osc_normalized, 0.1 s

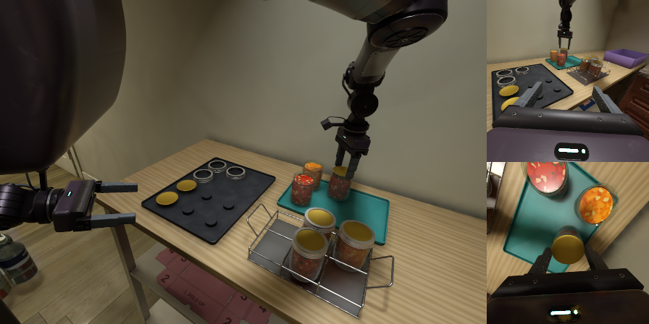R 358 -665 113, 0 0 -100, 99 -14 0, 66. L 248 -62 155, 12 -98 -18, -99 -12 0, 100. Base. Camera -192 -202 476, 85 -21 -48, -22 -98 3

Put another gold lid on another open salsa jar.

[0.000, 0.000, 0.000, 0.000, 0.000, 0.000, -0.48, 0.000, 0.000, 0.000, 0.000, 0.000, 0.000, -0.82, 0.000, 0.000, 0.000]
